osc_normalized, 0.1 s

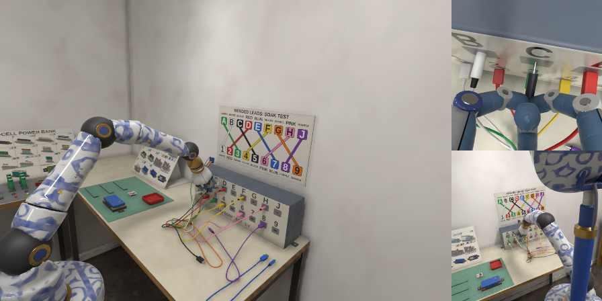R 712 63 118, 53 9 -84, -26 -93 -27, 9, tips 0 -7 134, 5 8 133, 18 -10 96. Base. Camera 30 -677 561, 70 67 -24, 70 -71 6

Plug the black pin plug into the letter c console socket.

[0.004, -0.001, 0.015, 0.001, -0.018, 0.000, 1.00, 0.000, 0.000, 0.000, 0.000, 0.000, 0.000, 0.000, 0.000, 0.000, 0.000, 0.000, 0.000]
